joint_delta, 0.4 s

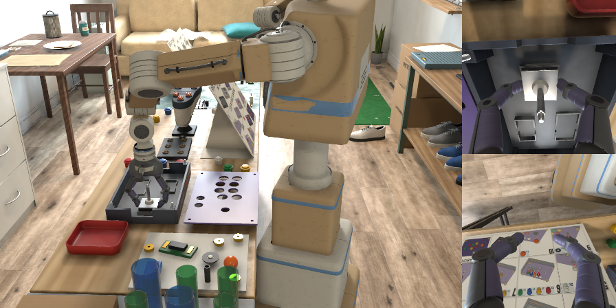R joints 113 67 -129 138 -71 -8 59, 239 -373 162, 0 0 -100, -13 99 0, 46, tips 0 -32 146, 0 31 147. L joints 84 15 -124 74 -54 3 -11, 419 209 33, 1 -1 -100, 95 30 0, 47, tips 0 34 145, 0 -30 145. Torso joints 587. Base. Camera -229 1249 749, 32 -85 -43, -94 -35 -2

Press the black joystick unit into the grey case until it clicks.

R503506500506497498501501t500500500i500500500 L508505505517491496508485t500467489i500548477 B500500500
